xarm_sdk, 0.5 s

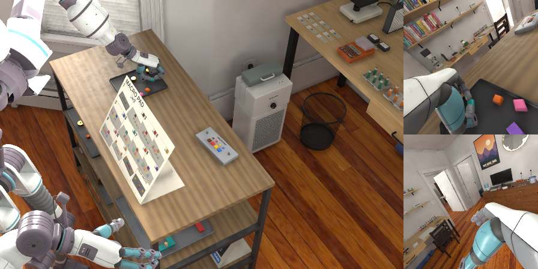R 653 -322 511, 41 70 -58, 88 -48 4, 119, tips 21 -14 152, 30 130 154, 6 130 155. L 263 751 6, 13 7 -99, -90 -42 -15, 4, tips 24 -39 134, 27 -72 136, 9 -54 84. Base. Camera 990 -926 1702, -18 63 -75, 95 30 2
right.set_servo_cartesian([653.0, -322.1, 511.2, 176.3, -54.3, 64.3])
right.set_gripper_position(850)
right.move_thumb(21.3, -13.6, 151.9)
right.move_index(29.9, 129.6, 153.6)
right.move_middle(5.8, 130.2, 154.5)
left.set_servo_cartesian([262.8, 751.2, 6.3, -171.6, 0.3, -65.1])
left.set_gripper_position(25)
left.move_thumb(24.2, -39.5, 133.5)
left.move_index(27.1, -72.3, 135.7)
left.move_middle(9.0, -54.5, 83.8)
base.move(0.0, 0.0, 0.0)

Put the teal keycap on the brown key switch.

right.set_servo_cartesian([653.0, -322.0, 511.3, 176.3, -54.3, 64.3])
right.move_thumb(21.2, -13.5, 151.9)
left.set_servo_cartesian([288.6, 744.4, 56.6, -170.3, -0.8, -64.1])
left.set_gripper_position(0)
left.move_thumb(24.2, -43.7, 132.0)
left.move_index(27.9, -67.7, 133.5)
left.move_middle(9.0, -55.5, 81.1)
base.move(-0.1, -0.1, 0.0)
